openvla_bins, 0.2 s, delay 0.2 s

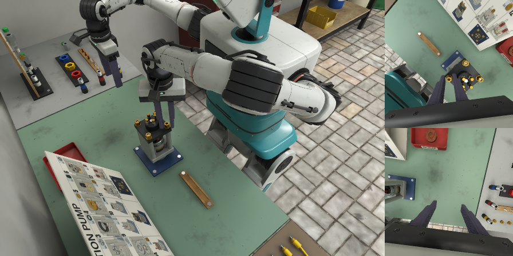R -298 -190 986, 1 65 76, -60 -60 52, 77. L -83 -15 841, 1 65 76, -100 4 -2, 23. Base. Camera 815, -1 -65 -76

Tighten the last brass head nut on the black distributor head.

128 128 128 128 128 128 154 128 128 128 128 128 128 0 128 128 128
